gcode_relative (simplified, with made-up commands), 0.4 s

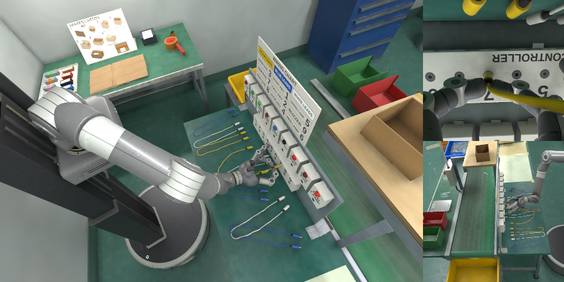R 655 -264 840, 97 -14 -19, 16 98 7, 4, tips 0 -21 159, 30 94 176, 0 6 162, -30 94 176. Base. Camera 286 -576 1781, 17 53 -83, 87 -48 -13

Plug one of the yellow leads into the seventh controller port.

G91 G1 X1.5 Y-0.6 Z2.0 A0.0 B0.4 C0.0 S8.2
M100 (thumb) 0.0 -24.2 12.9
M100 (middle) 0.0 33.8 24.2
